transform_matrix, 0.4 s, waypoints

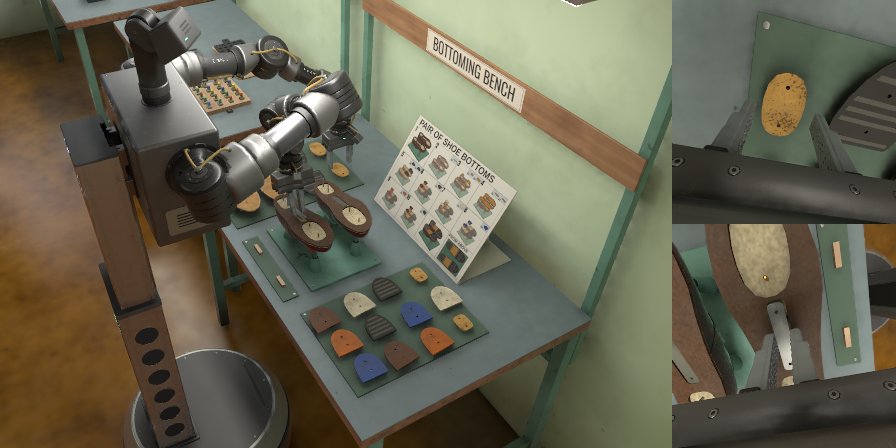R 368 -16 151, 1 -23 -97, -100 -5 0, 15. L 646 266 43, -1 -1 -100, -100 -4 1, 60. Base. Camera -173 -1308 1315, 34 67 -66, 89 -45 0
right matrix: 0.048 -0.999 0.010 0.368 -0.971 -0.049 -0.234 -0.016 0.235 0.002 -0.972 0.151; gripper: 0.015
left matrix: 0.038 -0.999 -0.007 0.646 -0.999 -0.038 -0.006 0.266 0.005 0.007 -1.000 0.043; gripper: 0.060
base: 0.000 0.000 0.000

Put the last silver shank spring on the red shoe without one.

right matrix: 0.048 -0.999 0.011 0.368 -0.971 -0.049 -0.233 -0.017 0.233 0.001 -0.972 0.151; gripper: 0.013
left matrix: 0.039 -0.999 -0.003 0.647 -0.999 -0.039 -0.004 0.266 0.003 0.003 -1.000 0.042
